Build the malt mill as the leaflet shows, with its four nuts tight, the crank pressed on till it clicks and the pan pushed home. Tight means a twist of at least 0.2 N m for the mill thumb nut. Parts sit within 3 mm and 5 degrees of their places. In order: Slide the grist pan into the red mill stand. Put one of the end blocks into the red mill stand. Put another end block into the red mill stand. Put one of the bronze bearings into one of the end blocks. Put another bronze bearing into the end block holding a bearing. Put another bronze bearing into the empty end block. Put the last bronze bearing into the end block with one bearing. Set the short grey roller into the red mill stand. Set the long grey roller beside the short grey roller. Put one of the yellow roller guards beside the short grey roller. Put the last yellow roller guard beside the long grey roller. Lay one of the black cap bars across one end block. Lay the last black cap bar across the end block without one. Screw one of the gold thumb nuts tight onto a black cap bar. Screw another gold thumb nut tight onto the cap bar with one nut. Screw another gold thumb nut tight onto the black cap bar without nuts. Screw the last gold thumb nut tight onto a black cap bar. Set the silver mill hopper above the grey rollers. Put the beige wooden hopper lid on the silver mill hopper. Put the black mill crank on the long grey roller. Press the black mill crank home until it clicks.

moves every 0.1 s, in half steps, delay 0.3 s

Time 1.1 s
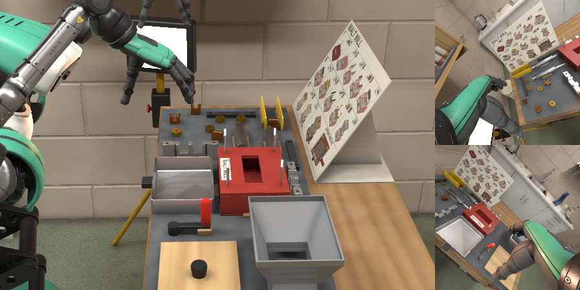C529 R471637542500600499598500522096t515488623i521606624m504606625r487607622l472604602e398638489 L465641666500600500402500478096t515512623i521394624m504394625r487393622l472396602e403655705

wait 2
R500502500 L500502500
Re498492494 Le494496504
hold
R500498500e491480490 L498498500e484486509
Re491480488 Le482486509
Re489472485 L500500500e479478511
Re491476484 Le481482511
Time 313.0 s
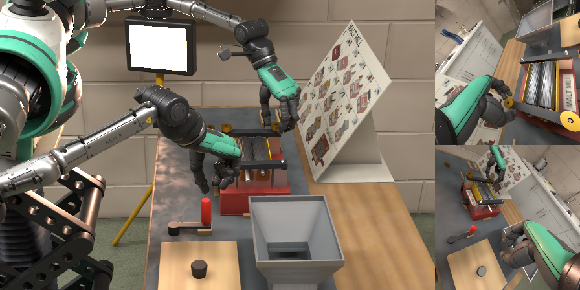C529 R497666513500600500580500560018t515531624i523563625m506564625r490540566l479539560e411631448 L533679598500600499427501569031t515477624i524431625m506431625r490460566l479461560e459628678

L500498500502380502500
L500500500502376502500t500498500i500502500m500501500e554502411
L500500500504374502500t500495500i500505500m500504500
L500498498504378502500e548504391
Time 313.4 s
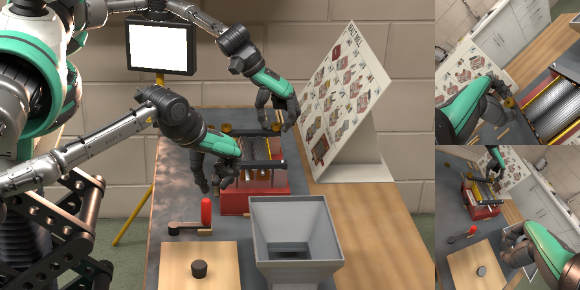C529 R497666513500600500580500560018t515531624i523563625m506564625r490540566l479539560e411631448 L533679598500600498400500504031t515477624i524431625m506431625r490460566l479461560e463630673

L498500498504396504500t500496500i500505500m500504500e534492406
L498500500504422502500t500496500i500505500m500504500e525472428
L498498502502456502500t500501500i500505500m500504500
Lt500499500i500501500m500499500
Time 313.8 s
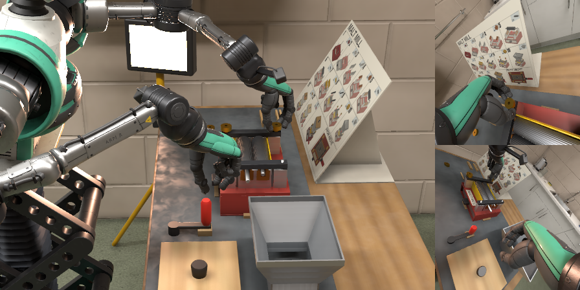C529 R497666512500600500580500560018t515531624i523563625m506564625r490540566l479539560e411631448 L534679598501600497432499427024t515473624i524435625m506434625r490460566l479461560e472631654

L498498500500496502500t501491498i499503499m500502499l500500499
L498498500500502500500t502482495i498507497m500506497r500500497l500500497e500492498
L498498500500522500500t502477492i498511496m500510496l501500497e497472516
L500498502500548500500r500500497
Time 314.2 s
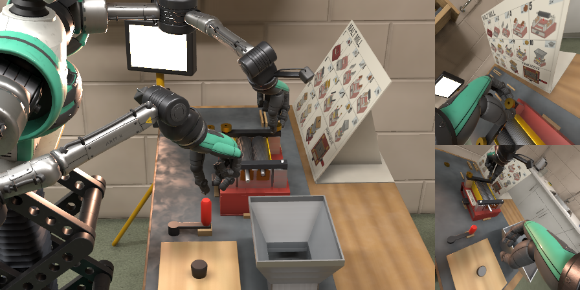C529 R497666512500600500580500560018t515531624i523563625m506564625r490540566l479539560e412632448 L534679598501600499463499407021t515473625i524438626m506436625r490460566l479461560e475628645

L498500502500580500500i498512496m499510496r500500497l501499497e479474569
L498500502500606500500
L498498502498622498500r500500497l500500498
L498500502498626498500r500500497l500500498
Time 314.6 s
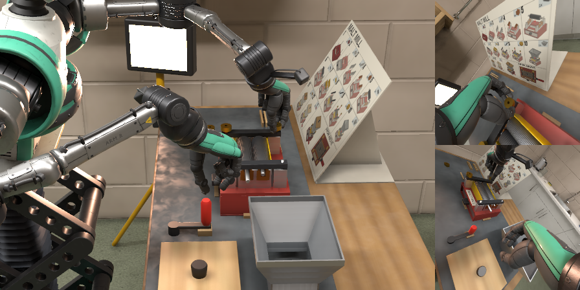C529 R497666512500600500580500560018t515531624i523563625m506564625r490540566l479539560e411631448 L534679598500600499449499414017t516469624i524438625m506437624r490460563l479461557e474624648

L498500502498624498500
L498500500498620498500
L498498500498610498500t500480493r500499498l500499498e463506548
L500498500498598498500
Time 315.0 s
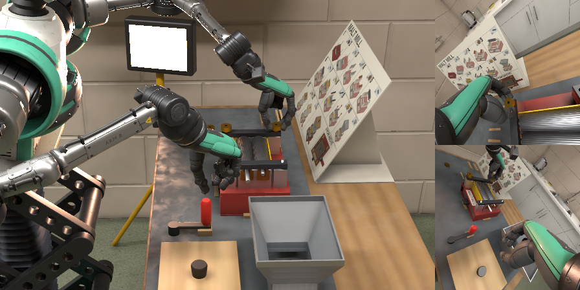C529 R497666513500600500580500560018t515531624i523563625m506564625r490540566l479539560e411631448 L534679598500600499403500476016t516469624i523438625m505437624r490460559l479461554e467622667

L500498500498592498500
L500498500498590498500r499498499l500499499
L500498500498588498500
L500498500498592500500
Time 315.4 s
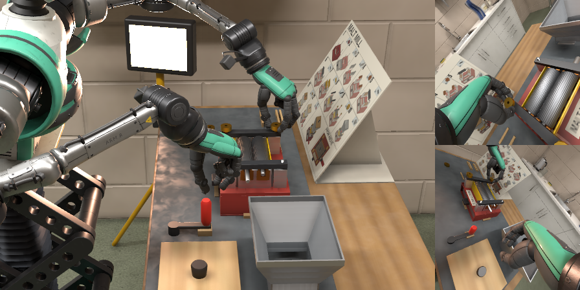C529 R497666513500600500580500560018t515531624i523563625m506564625r490540566l479539560e411631448 L533679598500600500414500551016t515469624i523438625m505437624r491460557l479460552e460624677

L502498500498604500500e536542444
L502498500498614498500
L500498500498620498500
L500498498500618498500t500486496i499509498m501507498r500499500
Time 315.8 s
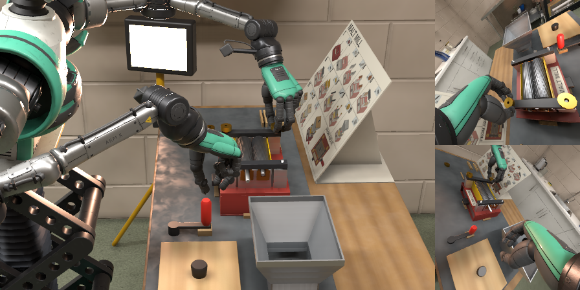C529 R497666513500600500580500560018t515531624i523563625m506564625r490540566l479539560e411631448 L533679598500600499461500592016t515469624i523438625m505437625r490458556l478459551e462629674

L500498498500598498500t500496499i500503499m500502499r500499500
L498498498500572498500t500501500i500499500m500499500r500501500
L498498500502538500500i499498500m499498500r500501500
L500498500504514500500t500501500i499497500m500497500
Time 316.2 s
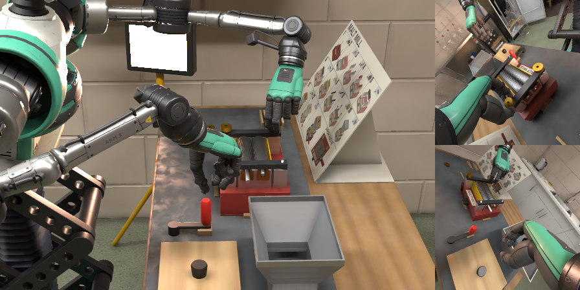C529 R497666513500600500580500560018t515531624i523563625m506564625r490540566l479539560e411631448 L534679598500600498541502591017t515469624i524438626m506437625r490458556l478459551e472633654

Li500497500m500497500
Lt499503500i500494500m500496500r500500502l500501501
Lt498504500r500500504l501503503
Li500497500m501498501r500501503l501502505
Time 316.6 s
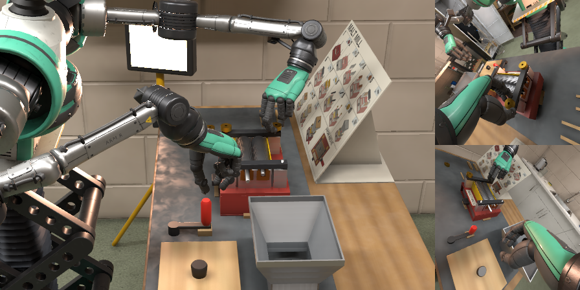C529 R497666513500600500580500560018t515531624i523563625m506564625r490540566l479539560e411631448 L533679598499600497568502573022t516473624i523436626m505435625r490458556l478459551e475631640

L500498500500488500500r500501506
L500498500500466500500m501499500e488504557
L500500502500436500500r500500504l500499503
L500500504500406502500t501500500r500500502
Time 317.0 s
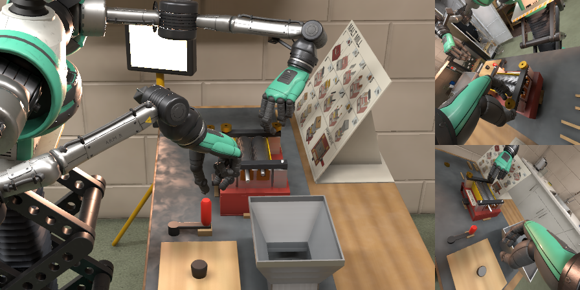C529 R497666512500600500580500560018t515531624i523563625m506564625r490540566l479539560e411631448 L533679598500600499568501573030t515476624i523430626m505431625r490459560l479461554e476631640

L498500504500386502500r500500502l500500502e441510628
L496498502498382500500l500500502
L496498500498386500500
L498498498498396500500l500500501
